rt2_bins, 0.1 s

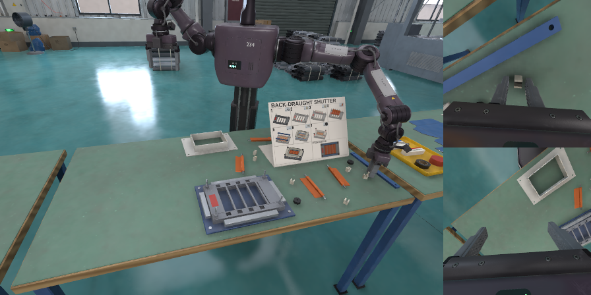R 344 -293 1213, 0 0 -100, 0 100 0, 110. L 299 650 821, 0 0 -100, 100 -7 0, 29. Base. Camera 1248 183 1449, -82 -20 -54, -25 97 3

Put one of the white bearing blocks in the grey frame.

0 128 128 128 128 128 128 0 128 128 128 128 128 128 255 128 128 128
